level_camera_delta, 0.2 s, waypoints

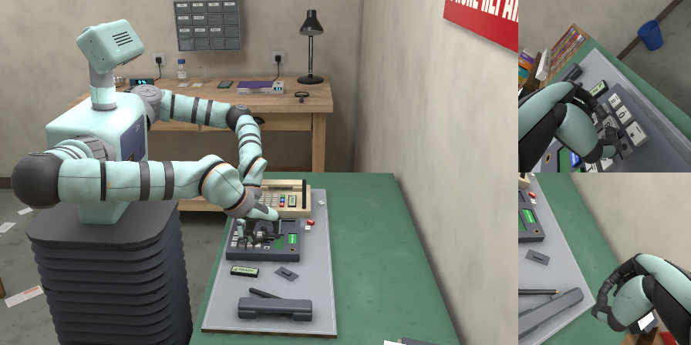R -7 541 786, 0 100 0, 94 0 33, 0, tips 15 33 90, 16 42 91, 6 37 57. L -68 710 1058, -5 100 0, 8 0 100, 8, tips 15 -24 91, 15 -52 92, 6 -38 53. Base. Camera 756, -1 43 90, 100 3 0

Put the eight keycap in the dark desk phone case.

Rt500502499i500498499m500500499 L500503500500500500492t500493497i501507497m500500500 B500500500
